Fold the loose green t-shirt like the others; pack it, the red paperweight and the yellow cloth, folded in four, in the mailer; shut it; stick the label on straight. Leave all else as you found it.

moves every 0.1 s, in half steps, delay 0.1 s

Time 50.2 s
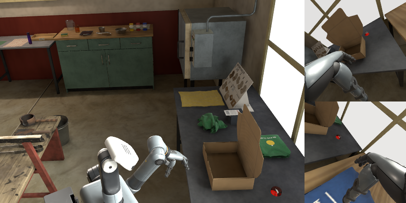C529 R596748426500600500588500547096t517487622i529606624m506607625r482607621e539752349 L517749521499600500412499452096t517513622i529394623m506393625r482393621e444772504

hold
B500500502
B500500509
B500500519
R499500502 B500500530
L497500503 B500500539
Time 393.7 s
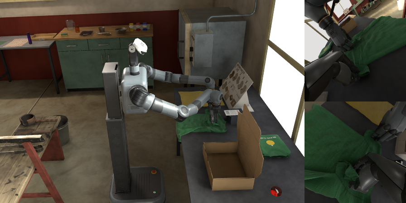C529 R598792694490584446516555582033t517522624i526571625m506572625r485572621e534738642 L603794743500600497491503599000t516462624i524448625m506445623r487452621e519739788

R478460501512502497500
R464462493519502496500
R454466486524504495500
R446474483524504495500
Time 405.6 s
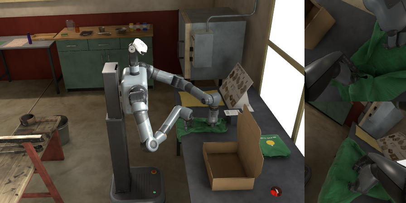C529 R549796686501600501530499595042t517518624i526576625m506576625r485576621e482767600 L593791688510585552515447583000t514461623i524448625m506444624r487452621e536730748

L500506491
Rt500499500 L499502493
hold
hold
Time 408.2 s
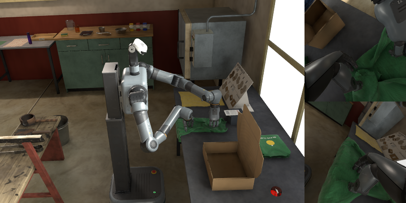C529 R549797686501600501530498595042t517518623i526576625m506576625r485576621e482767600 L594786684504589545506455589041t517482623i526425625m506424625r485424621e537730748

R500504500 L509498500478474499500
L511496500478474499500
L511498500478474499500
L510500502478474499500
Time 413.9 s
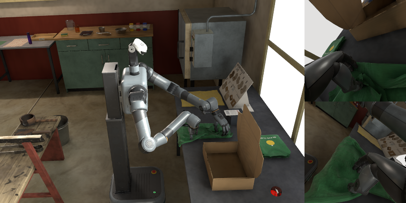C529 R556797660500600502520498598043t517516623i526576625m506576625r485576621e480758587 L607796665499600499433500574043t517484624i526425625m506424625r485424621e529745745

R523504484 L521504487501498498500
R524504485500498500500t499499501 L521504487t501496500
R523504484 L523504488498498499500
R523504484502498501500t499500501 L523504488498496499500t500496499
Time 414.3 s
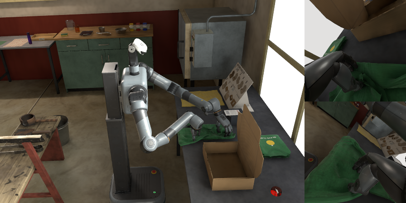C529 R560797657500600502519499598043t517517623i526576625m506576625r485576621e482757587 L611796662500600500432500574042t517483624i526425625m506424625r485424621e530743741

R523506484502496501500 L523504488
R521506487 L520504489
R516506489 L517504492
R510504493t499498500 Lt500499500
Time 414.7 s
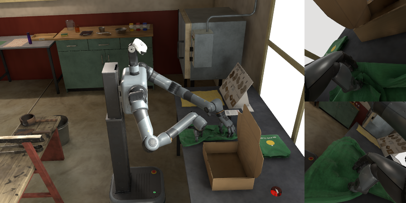C529 R564797654499600502517498599041t517518624i526576625m506576625r485576621e485757587 L615796660500600500431500573040t517481623i526425625m506424625r485424621e531739735

L505504498500498500500
hold
Rt499497500 Lt499499500
Lt499500500
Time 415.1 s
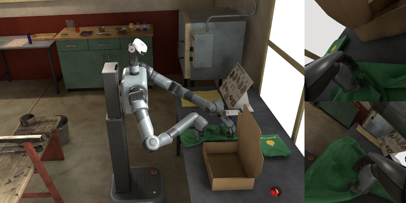C529 R565797653499600502517498599041t517518624i526576625m506576625r485576621e485756587 L616796660499600500431500572041t517481623i526425625m506424625r485424621e531738733

R503504499 L502504496
R504504495 L502504495
R504504491 L504504491
R506504487 L506504487
R503504488 L504504486
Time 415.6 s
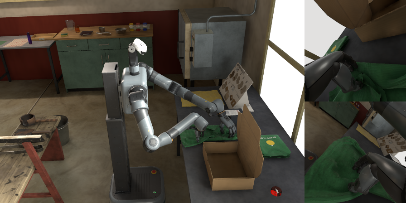C529 R565797653500600502517498599042t516518624i526576625m506576625r485576621e485756587 L616796659499600500431500572042t516483623i526425625m506424625r485424621e531738732

R502506490t500498500 L503504488
hold
R502504496
Rt500497500 Lt501498501
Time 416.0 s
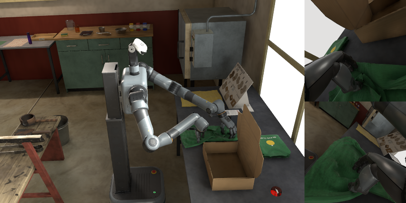C529 R566797651500600502517498599041t516518623i526576625m506576625r485576621e485756587 L616796657499600500431500572042t516483623i526425625m506424625r485424621e531736729

Lt502498501
hold
R501498498 L500496500t502497500
R501484498 L498482499
R496470494 L491468505498502499500
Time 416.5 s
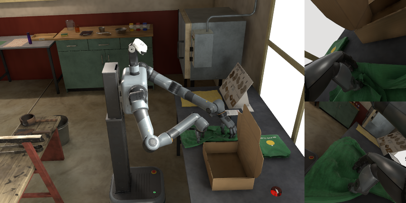C529 R566797650499600502517498599043t516517623i526576625m506576625r485576621e485756587 L616795657499600500431500572041t517482624i526425625m506424625r485424621e531736730

R491462491498498499500t500501500 L473456516498506499500t501499499
R483466490498496499500 L456458531498514499500t500501500
R480476487501494498500 L445468539500522500500t499502500
R479486484500492500500 L441478544500528500500t499502500
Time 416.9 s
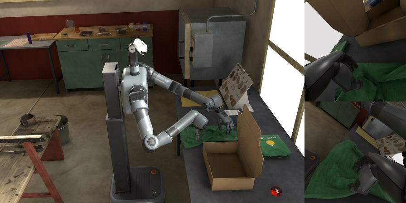C529 R563789648500600501515498599043t516517623i526576625m506576625r485576621e484753584 L610787661500600499436501577040t518481624i526425625m506424625r485424621e531740741

R479490482500492500500t500501500 L438484545500528500500
R479492484500492500500 L437486544499526502500
R479492484500494500500 L437484544499526502500
R479492484500494500500 L437484544499526502500
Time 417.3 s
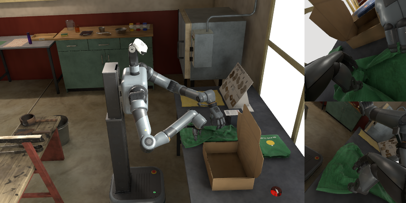C529 R559787645500600502509498600042t517517623i526576625m506576625r485576621e480751582 L597783670501600498452502588042t517482624i526425625m506424625r485424621e528746757

R481494485500494500500 L437488544500528500500
R482496486500492500500 L437494544500528500500
R482498486500494500500 L437496544499528502500
R483500488500494500500 L437500544501528503500
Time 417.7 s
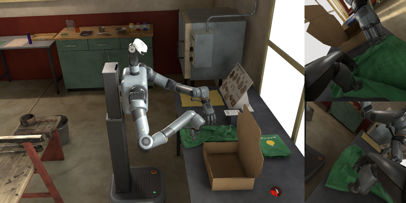C529 R554786641501600502504498600042t517517623i526576625m506576625r485576621e476749579 L582781681502600497473503596042t517482624i526425625m506424625r485424621e521748773

R483502488497494501500 L437502544501530503500
R483504488499494502500 L437506544501530503500
R485504489500496500500 L437508544501530503500
R487504490500496500500 L437508544499530502500
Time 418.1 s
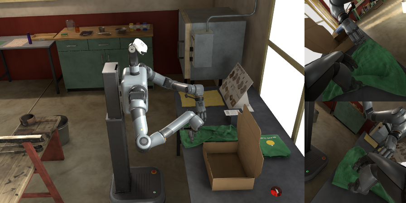C529 R551787638500600502500498600042t517517623i526576625m506576625r485576621e474748578 L570781689501600498491502600042t517482624i526425625m506424625r485424621e516749781

R487504490500494500500 L437508544499532502500
R487504490500494500500 L440514541501530503500
R487506490500494500500 L444518538502524501500
R489508491 L455522532500518500500
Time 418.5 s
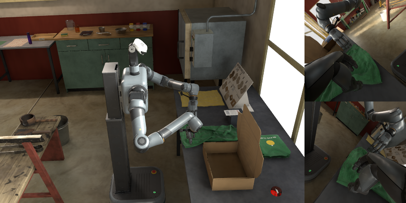C529 R548788636500600502496498600042t517517623i526576625m506576625r485576621e471748577 L555784699500600498515502599042t517482624i526425625m506424625r485424621e507748792

R492510492500496500500 L471528522499512502500
R495508496 L484526511
L497514503502502501500
R500502500
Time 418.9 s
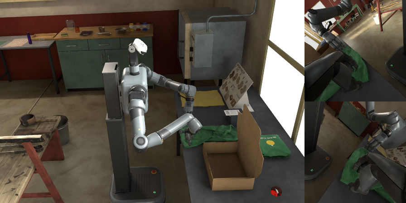C529 R547789635500600502494498600042t517517623i526576625m506576625r485576621e470748577 L551789702499600497520503598042t517482624i526425625m506424625r485424621e504749795

L501500498
hold
R500502500 L500502500
R500506500 L500508500
R498512499 L499514497
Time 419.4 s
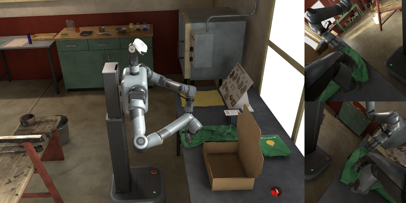C529 R547790635500600502494498600042t517517623i526576625m506576625r485576621e469748577 L551789702500600498520502598042t517482624i526425625m506424625r485424621e504749795

R496518498 L499520497
R496522498 L499524497
R498522499497500501500 L499524497
R498518499 L501520498
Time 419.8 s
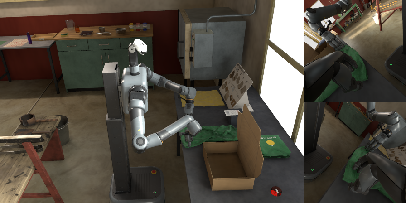C529 R546793635500600502494498600042t517517623i526576625m506576625r485576621e469748578 L551793701500600498520502598042t517482624i526425625m506424625r485424621e503750794

R498514499 L501518498
R498510499 L499512497
hold
hold
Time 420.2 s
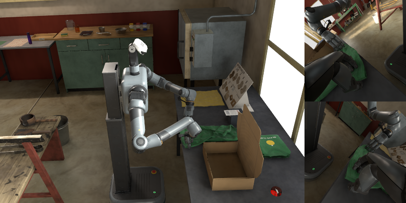C529 R546796634500600501494499600042t517517623i526576625m506576625r485576621e468749578 L551797701500600498520502598042t517482624i526425625m506424625r485424621e503751793

hold
R500502500 L500502500
L500504500r500499499
R500504500 L500506500
R500504500
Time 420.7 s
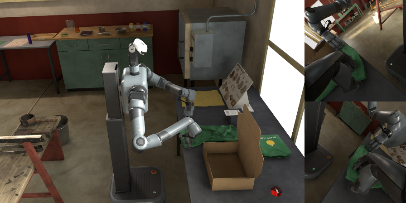C529 R546797634500600501494499600042t517517623i526576625m506576625r485576621e468749578 L551797701500600498520502598041t517482624i526425625m506424624r485424621e503751793

R500506500 L500506500
R500506500 Li500499500
R500508500 L499508502r500500501
hold
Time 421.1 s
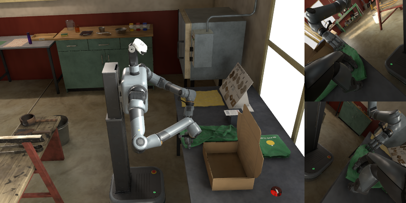C529 R546798635500600501494499600042t517517623i526575625m506576624r485576621e468749578 L551797701500600498520502598041t517482624i526425624m506424624r485424621e503751793

Ri500501500
hold
Lm500499501
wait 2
R500506500t500505500i500496500m500495500r500495500 L500508500t500495500i500504500m500505500r500505500
L501506498
R501506503500502500500i500496500r500495500 L501506498i500504500m500505500r500505500
R501506503t500504500i500496500m500496500r500495500 L499508497t500495500i500504500m500505500r500505500
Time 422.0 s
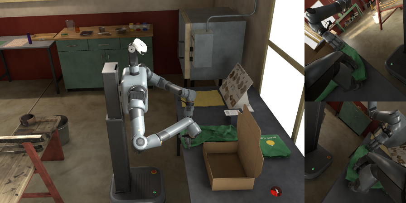C529 R546798635500600502494498600035t516520624i526572624m506571624r485571621e468749578 L551797700500600498520502598035t517480624i526428624m506429624r485429621e503752793

R501506503t500504500i500496500m500496500r500495500 L499506497t500495500i500504500m500505500r500505500
R501506503t501505500i500496500m500496500r500495500 L499508497t500495500i500504500m500505500r500505500
R501506503t501505500i500496500m500496500r500495500 L501508498t500494500i500504500m500505500r500505500
R501506503t500506500i500496500m500496500r500495500 L501506498t500494500i500504500m500505500r500505500
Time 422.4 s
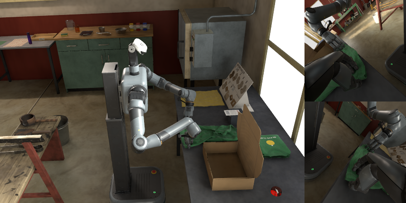C529 R546798636500600501495499600029t516523624i526569624m506567624r486565621e468750578 L550797700500600498520502598028t516477624i525432625m506434624r486434621e503752792

R501506503t500506500i500496500m500496500r500495500 L502506496t500493499i500504500m500505500r500505500
R501506503t500506500i500496500m500495500r500495500 L500508496t501493499i500505500m500505500r500505500
R501506503t500507499i500496500m500495500r500495500 Lt501494499i500504500m500505500r500505500
R500506504t500507499i500496500m500495500r500495500 L501506498501500503500t500496500i500504500m500505500r500506500
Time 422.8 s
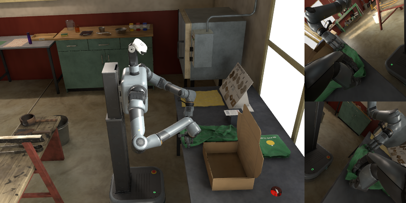C529 R546797636500600501495499600020t516527624i525565625m506562624r486559621e468750579 L550797699500600498520502598015t517470623i525437624m506440624r486440621e503752792

Rt501506500i500496500m500495500r500495500 L501506498t500497500i500504500m500505500r501506500
R501506503t500504500i500496500m500495500r500495500 L501508498t500497500i500505500m500505500r501506500
R501506503t500504500i500496500m500495500r500494500 L501508498t500496500i500505500m500505500r501506500
Rt500505500i500496500m500495500r501494500 L501508498t500495500i500505500m500505500r501506499
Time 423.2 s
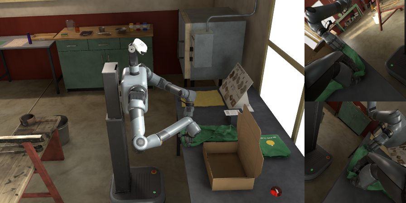C529 R546798637500600502495498600008t517534624i525560624m506556625r487553621e468750579 L550797698499600498520503598007t517467624i525441625m506446624r487447621e504752791

R502508501t500505500i500496500m500495500 Lt500495500i499505500m500505500
Rt500505500i500495500m500495500 Lt500494500i499506500m500505500
Rt500507500i500495500m500494500 Lt500493500i499507500m500502500r500501500
R502506496t500508499i499494500m500499499 Lt501496499
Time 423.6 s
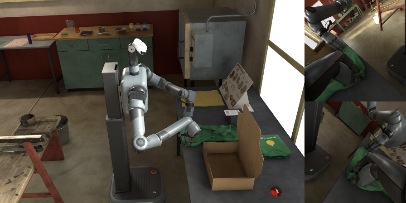C529 R546797638500600502495498600002t516536625i524556625m506552625r487548621e469750579 L550797698499600498520503598002t516466625i524445626m506449625r487452621e504752791

R502508496499500502500t501504499i499494499m500500499 L501508503t502482494i499511496m500507497
Rt501505499i499493499m500498499 Lt504470488i499517493m500511496
Rt502519494i499491496m500493498 Lt506460481i498521490m500513494
Rt504531488i499485493m500489496
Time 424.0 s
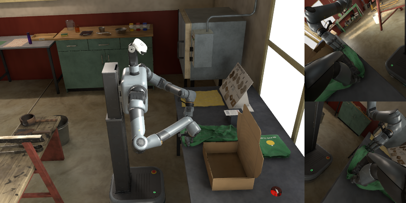C529 R546797638500600502495498600000t516536625i524553626m506553625r487548621e469750579 L550797698499600498520502598000t516465625i524450625m506450625r487453621e504752791

Rt506541480i498480489m500487493
R502506496i498481490m500487493
R501504498 L502506501
R502498501497500501500 L502502501
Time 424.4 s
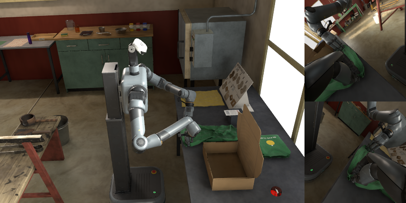C529 R546797638500600502495498600000t514539625i524551625m506553626r487548621e469750579 L550797698499600498520502598000t516464625i524449625m506450626r487453621e504752791

R502492501496500500500 L502498501
R501488503496500500500 L502492501503500499500
R501486503496500500500 L501488498m500513493
R499486502496500500500 L499488497
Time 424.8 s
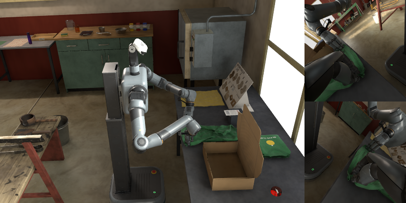C529 R546795638500600499495501600000t514539624i524551625m506553626r487548621e470749578 L550795698499600499520501598000t516464625i524449625m506450626r487453621e505752791

R499488502496498500500 L498492499
R499492502 L500496500
hold
hold
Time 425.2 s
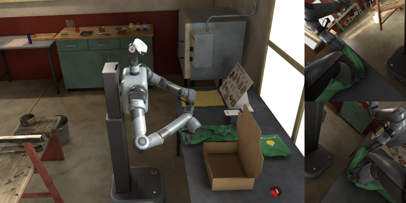C529 R546793638500600497494503600000t514539624i524551625m506553626r487548621e471748578 L550794697499600499520501598000t516464625i524449625m506450626r487453621e505751791

hold
R500496504494502499500
R500492511487502499500
R499488517481500498500
R497488521477500498500
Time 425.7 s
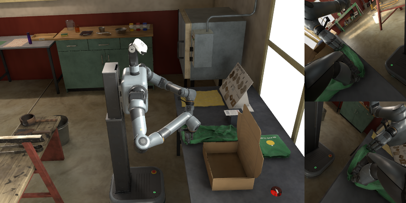C529 R546792639500600492495508600000t514539624i524551625m506553626r487548621e472748578 L550794697499600499520501598000t516464625i524449625m506450626r487453621e505751791

R498490523477500498500
R499494526477500498500
R499496528477500498500
R499498528478500499500
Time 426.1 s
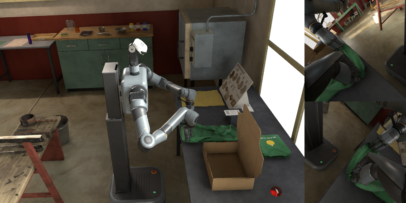C529 R546790643502597475495525597000t514540624i524551625m506553626r487548621e479747578 L550794697499600499520501598000t516464625i524449625m506450626r487453621e505751791

R497502527480500500500
R497506527481500498500
R499510526481500498500
R499510526482500501500
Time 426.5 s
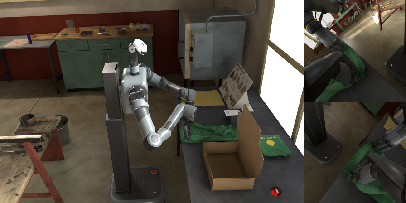C529 R545790649503591460495540591000t514540624i524551625m506553626r487548621e488748581 L550794697499600499520501598000t516464625i524449625m506450626r487453621e505751791

R498514523485500500500
R500516520487500499500
R500514515489500500500
R500510511491500500500
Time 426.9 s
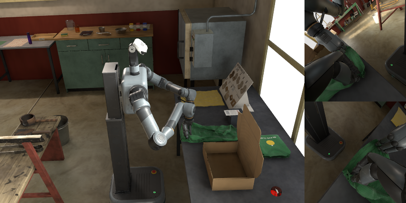C529 R545793653503586449496551586000t514540624i524551625m506553626r487548621e495750586 L550794697499600499520501598000t516464625i524449625m506450626r487453621e505751791

R500506504m500485493
hold
hold
hold
hold
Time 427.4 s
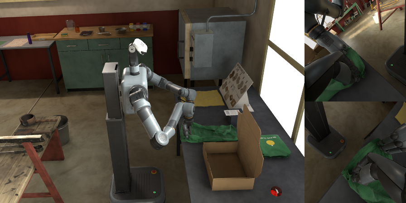C529 R545794654503584445496555584000t514540624i524551625m506553626r487548621e497751588 L550794697499600499520501598000t516464625i524449625m506450626r487453621e505751791

Rt507534484i499483492m500488493r500502500
Rt505515493i500497497m500499496r499507500
Rt503493499i501511500m500512500r498517500
Rt503484500i501515501m500512500r498521502
Rt503482500i502516500m500514499r499513500
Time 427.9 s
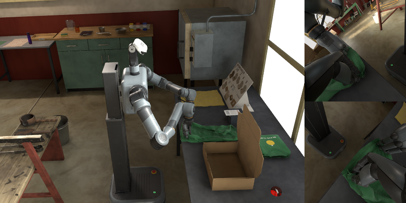C529 R545794654503584446496555584004t516539623i524557624m506560625r486559621e497751588 L550794697499600499520501598000t516464625i524449625m506450626r487453621e505751791

Rt501488500i501509500m500507499
Rt500497500
Ri500499500
Ri500499500m500499500
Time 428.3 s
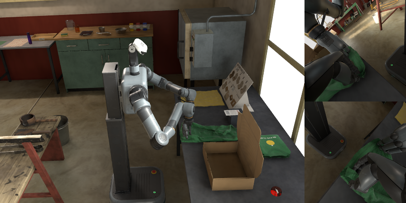C529 R545794654503584446496555584029t517524624i526569625m506569624r486568621e497751588 L550794697499600499520501598000t516464625i524449625m506450626r487453621e505751791

hold
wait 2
R499500502506500501500m500501500
R498500504515500500500
R499498506526500501500
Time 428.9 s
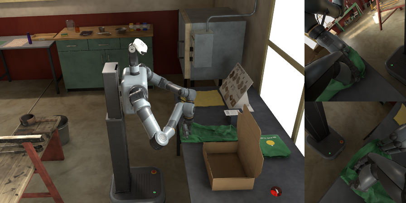C529 R545794655503587450495550586027t517525624i525568625m506569624r486568621e495751587 L550794697499600499520501598000t516464625i524449625m506450626r487453621e505751791

R500498509532500501500
R500498509536500503500
R500498511537500501500
R500498515537500501500
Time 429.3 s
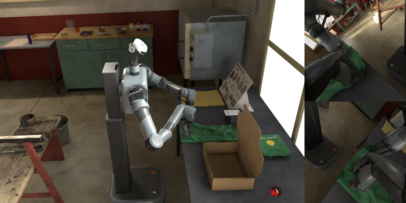C529 R545794657501596471495529595027t517525624i525568625m506569624r486568621e489752585 L550794697499600499520501598000t516464625i524449625m506450626r487453621e505751791

R500498520535500500500
R502498525534500502500e470520509
R502494529534500502500
R505482524526504501500
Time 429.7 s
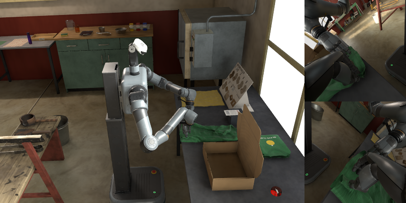C529 R545794663500600497494503600027t517525624i525568625m506569624r486568621e482754584 L550794697499600499520501598000t516464625i524449625m506450626r487453621e505751791

R508470512515508500500
R512464497509512500500
R515466485504516500500
R516470474502520501500
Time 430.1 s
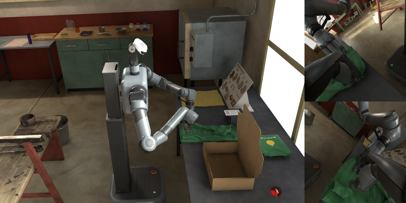C529 R547788665500600508501492600027t517525624i525568625m506569624r486568621e479756585 L550794697499600499520501598000t516464625i524449625m506450626r487453621e505751791

R518474469500524500500
R518476469500526500500
R518476469500526500500
R519476467500524500500
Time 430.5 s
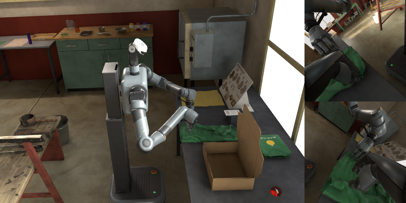C529 R551782659502600509519491598027t517525624i525568625m506569624r486568621e476754583 L550794697499600499520501598000t516464625i524449625m506450626r487453621e505751791

R519476467500524500500
R521476468500524500500
R523478469500524500500
R526480472498524499500
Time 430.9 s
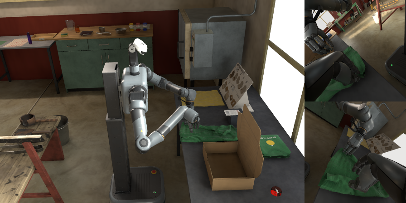C529 R557776651503600508539491592027t517525624i525568625m506569624r486568621e473752581 L550794697499600499520501598000t516464625i524449625m506450626r487453621e505751791

R529482474497524501500
R533484475497524501500
R537484477499526502500
R538486480499526502500
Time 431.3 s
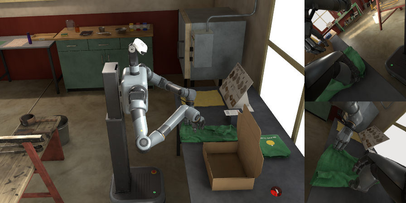C529 R563773646504600506553493584027t517525624i525568625m506569624r486568621e474752581 L550794697499600499520501598000t516464625i524449625m506450626r487453621e505751791

R538486480497524501500
R536486479497524501500
R535488481498524499500
R529490484498520499500
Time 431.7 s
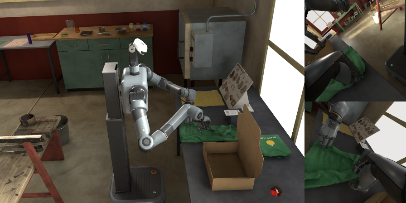C529 R571770641503600504568494573027t517525624i525568625m506569624r486568621e478751581 L550794697499600499520501598000t516464625i524449625m506450626r487453621e505751791

R521492487500514500500
hold
R503498499500502500500
hold
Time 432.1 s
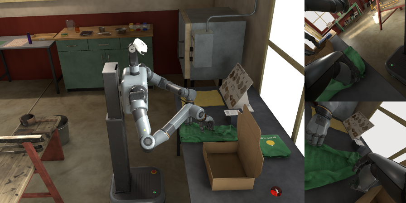C529 R574769639504600504574495567027t517525624i525568625m506569624r486568621e480751581 L550794697499600499520501598000t516464625i524449625m506450626r487453621e505751791

hold
L499494497505500498500
L499490493512498497500
L498484486519496496500
L497482481524496495500
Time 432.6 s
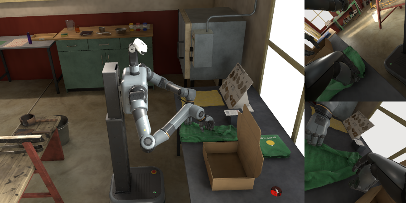C529 R574769639504600504574495567027t517525624i525568625m506569624r486568621e480751581 L550793697500600504520496598000t516464625i524449625m506450626r487453621e507751790

L496484479525496494500
L495486476524496495500
L496490474521496496500
L497494472519496496500
